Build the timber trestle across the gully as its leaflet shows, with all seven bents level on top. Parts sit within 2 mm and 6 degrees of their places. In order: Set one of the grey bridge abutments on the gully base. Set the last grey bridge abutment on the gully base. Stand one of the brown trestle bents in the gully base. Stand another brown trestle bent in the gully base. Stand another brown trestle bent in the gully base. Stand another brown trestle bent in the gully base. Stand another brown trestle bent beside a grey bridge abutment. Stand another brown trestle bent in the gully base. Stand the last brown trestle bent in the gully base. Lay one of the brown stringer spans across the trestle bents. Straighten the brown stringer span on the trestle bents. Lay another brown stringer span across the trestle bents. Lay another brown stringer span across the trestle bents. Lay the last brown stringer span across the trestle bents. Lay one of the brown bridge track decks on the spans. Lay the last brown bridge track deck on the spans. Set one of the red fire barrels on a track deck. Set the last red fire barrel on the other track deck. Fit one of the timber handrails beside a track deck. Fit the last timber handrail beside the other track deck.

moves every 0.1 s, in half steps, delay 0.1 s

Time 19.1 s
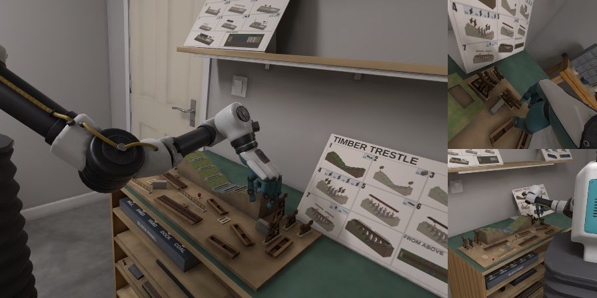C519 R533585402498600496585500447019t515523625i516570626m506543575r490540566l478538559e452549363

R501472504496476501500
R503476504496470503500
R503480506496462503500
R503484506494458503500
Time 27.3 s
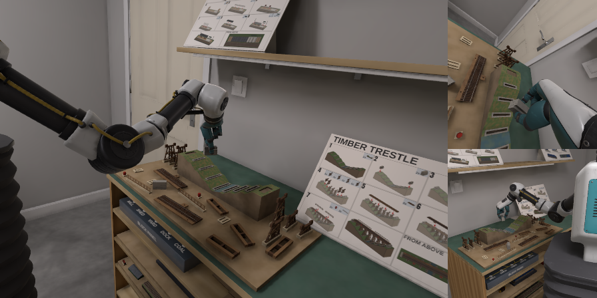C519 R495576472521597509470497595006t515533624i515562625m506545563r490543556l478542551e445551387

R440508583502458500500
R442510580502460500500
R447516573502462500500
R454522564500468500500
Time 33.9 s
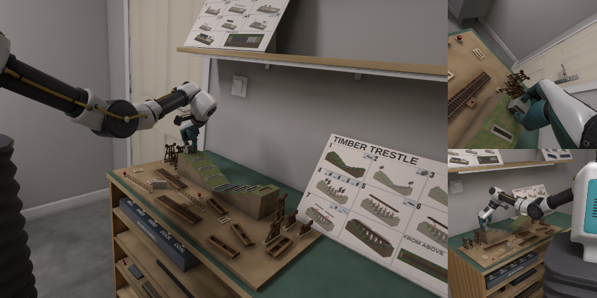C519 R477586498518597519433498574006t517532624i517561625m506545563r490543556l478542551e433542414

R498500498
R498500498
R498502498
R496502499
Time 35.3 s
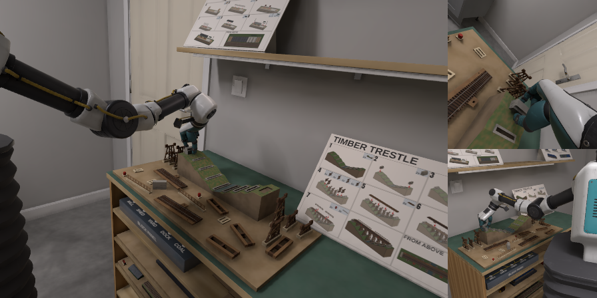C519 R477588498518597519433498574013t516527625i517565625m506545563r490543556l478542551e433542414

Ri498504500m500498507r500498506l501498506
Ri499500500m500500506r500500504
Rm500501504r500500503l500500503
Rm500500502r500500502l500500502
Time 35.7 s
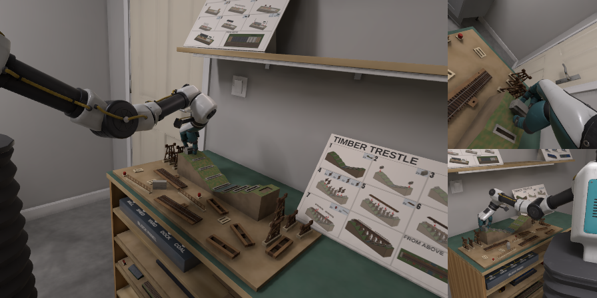C519 R477588498518597519433498574017t516525624i515570625m506543572r490541563l479539557e433542414

Rm500501502r500500502
R498492498
R498476498r500499501l500500501
R498460498t499494500i499506500r500499501
R495450497500502500500t499485500i499514500
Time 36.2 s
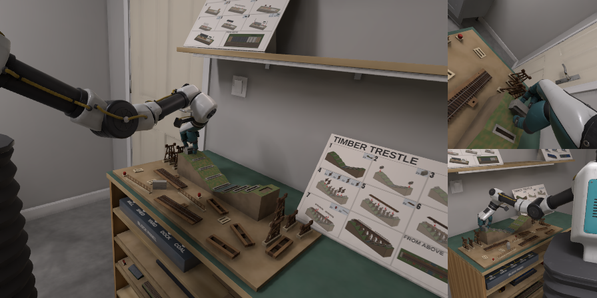C519 R477586498518597519433498574017t515524625i516569625m506544574r490541565l478539559e433542414

R495452493500506500500
R492462489498514502500t500492500i500508500
R489474484498522502500
R485484480498532502500
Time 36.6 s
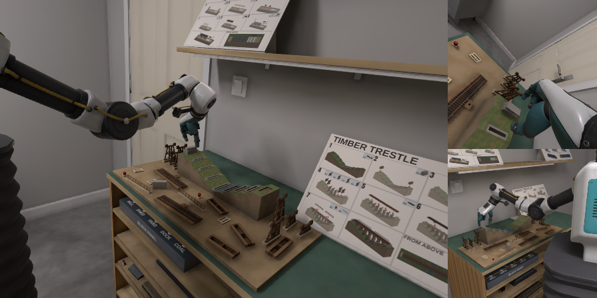C519 R476578497518597518436498577038t514511625i515583626m506544574r490540566l478539559e434543413

R482490477496538503500
R482494477497540505500
R482494477499540504500
R482498475499542504500
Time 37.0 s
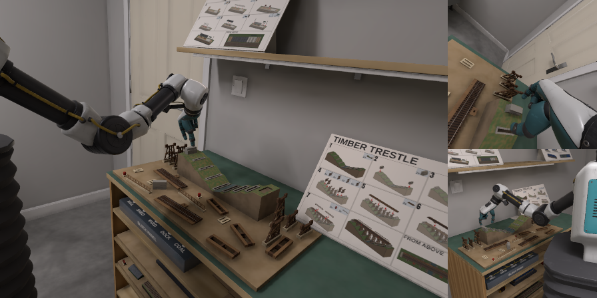C519 R474576493520597512455498590039t515510625i515584626m506544574r490540566l478539559e431552407

R482500475499542504500
R484502474499540504500
R484502474499540504500
R484504474499542506500
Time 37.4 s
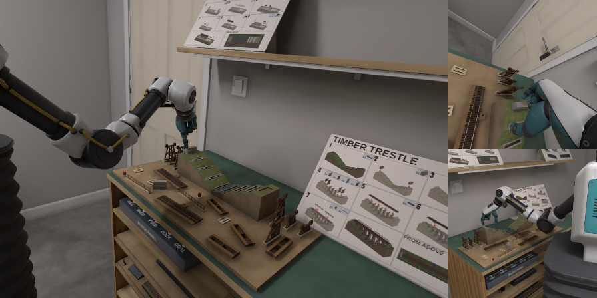C519 R471577488519598505482498598039t515510625i515584626m506544574r490540566l478539559e427559402

R484504474499542506500
R484506474499540504500
R483506472499540504500
R481506473501542504500
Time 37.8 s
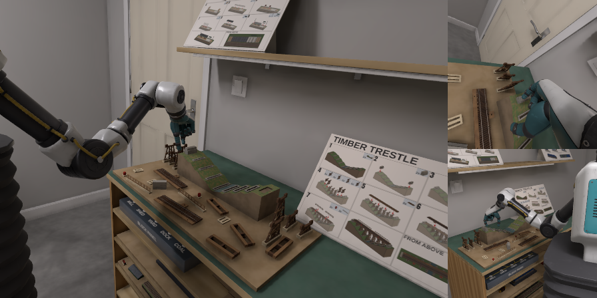C519 R468578483516599500510498600039t515510625i515584626m506544574r490540566l478539559e421565399

R482506475501542504500
R484508474501542504500
R486508474501540504500
R484510474501540504500
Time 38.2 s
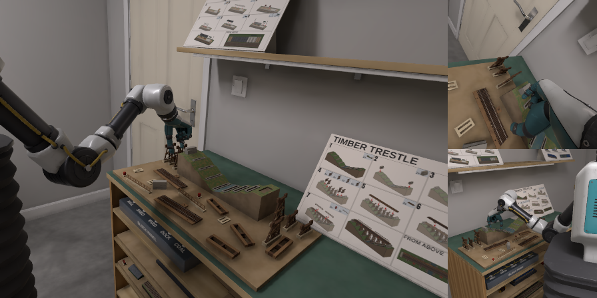C519 R466580477512599497537498593039t515510625i515584626m506544574r490540566l478539559e415569397

R484510474503540504500
R484512474503540504500
R483512472503542504500
R483512472503542504500
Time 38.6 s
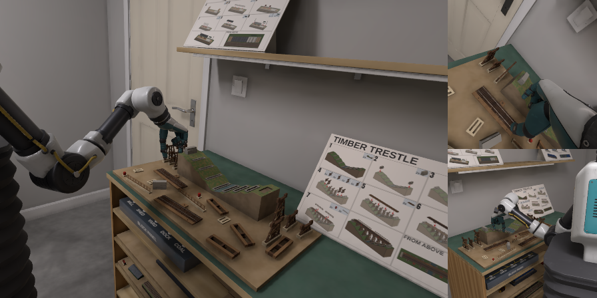C519 R463583472508600496561499579039t515510625i515584626m506544574r490540566l478539559e408572395

R483512472503540504500
R484514474503540504500
R483516472503540504500
R483518472502542502500
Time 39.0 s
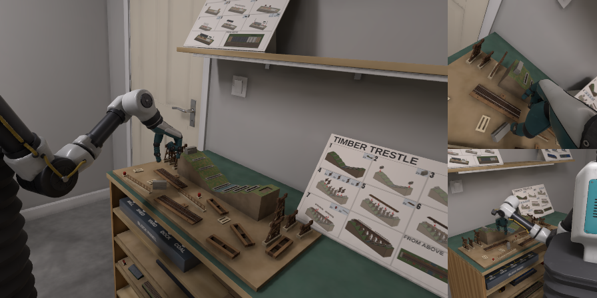C519 R460586467504600496580499559039t515510625i515584626m506544574r490540566l478539559e402574394

R483518472504542501500
R484522474504542501500
R486524474504540501500
R486526476502534502500
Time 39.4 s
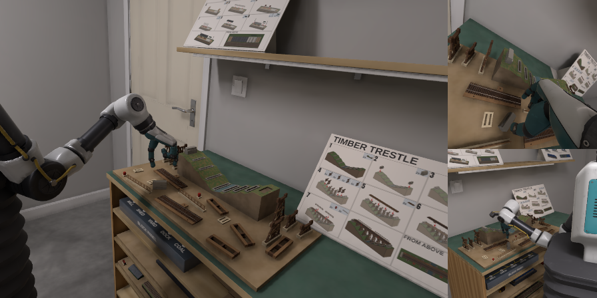C519 R457590462502600498594499534039t515510625i515584626m506544574r490540566l478539559e396576392

R489528480502528502500
R490530487502518502500
R495530493
R496520499500502500500
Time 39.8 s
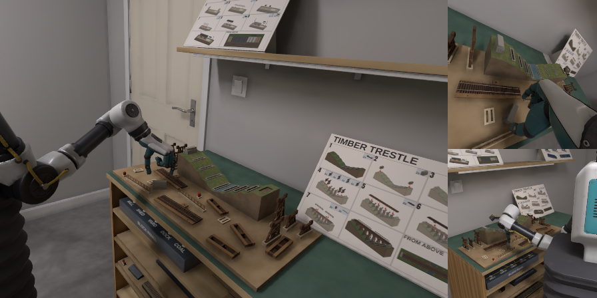C519 R455596458500600500599500515039t515510625i515584626m506544574r490540566l478539559e392577390

hold
R498498500
hold
hold
hold
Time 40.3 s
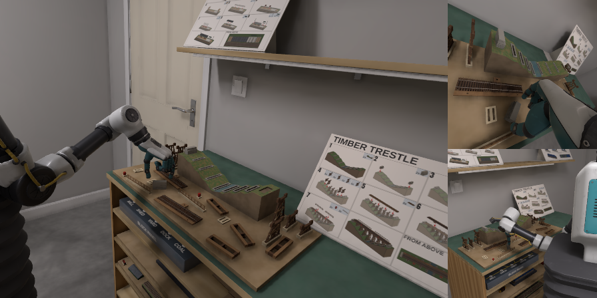C519 R455599458500600500599500514039t515510625i515584626m506544574r490540566l478539559e392578389

hold
R498498502
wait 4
R498496498
hold
hold
hold
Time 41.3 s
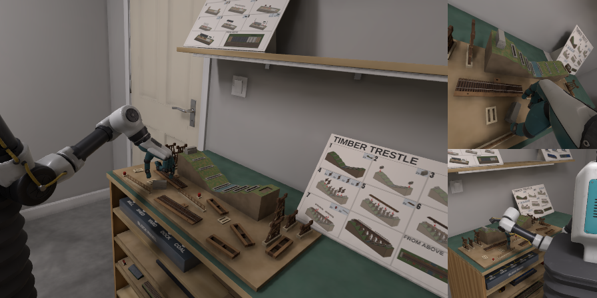C519 R455599458500600500599500514039t515510625i515584626m506544574r490540566l478539559e392578390

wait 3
R498510500t500501500i500498500
R498524500
R498532498500502500500i500499500
R498528498
R498516498
